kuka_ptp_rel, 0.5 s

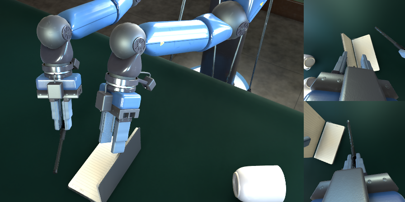R joints -4 32 76 14 -81 -26, 712 -123 826, 43 26 -86, 51 -86 0, 13. L joints -22 37 75 -19 -82 -5, 718 33 870, 56 13 -82, -32 -88 -36, 44. Torso joints 576. Camera 1033 323 1491, -56 -34 -75, -51 86 0

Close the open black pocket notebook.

R: PTP_REL {A1 2.63, A2 0.33, A3 0.85, A4 1.15, A5 -1.75, A6 -2.12}
R: GRIP(7.0)
L: PTP_REL {A1 -6.65, A2 0.25, A3 -8.22, A4 -21.31, A5 4.86, A6 4.05}
L: GRIP(43.7)
